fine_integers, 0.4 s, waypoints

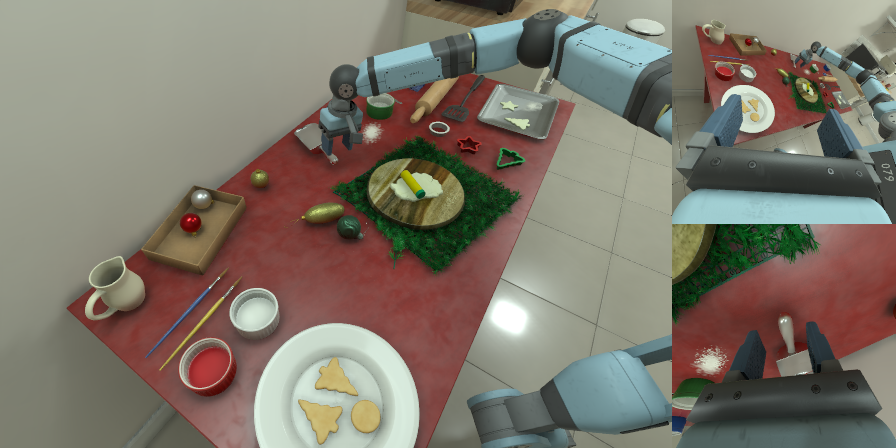R 480 -809 79, 11 -1 -99, 94 32 10, 52. L 564 47 423, 16 -95 -27, -89 -26 38, 94. Camera 629 -70 657, -12 -63 -77, -98 19 0
48038,-80872,7910,17796,24695,865,5175,56388,4739,42333,17123,-9314,9082,9400

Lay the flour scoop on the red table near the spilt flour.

45452,-76436,13937,17841,24770,895,5175,56408,4718,42353,17125,-9314,9084,9400
